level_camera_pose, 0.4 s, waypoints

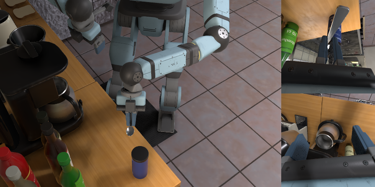R -176 681 829, 0 94 34, 79 21 -57, 94. L -31 878 637, -2 91 -42, 100 0 -4, 7. Camera 1055, 0 76 65, 100 0 0
R456670457500594534579521443094 L492720409498591458600500496007

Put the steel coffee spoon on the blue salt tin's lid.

L498721388488591460596500471000
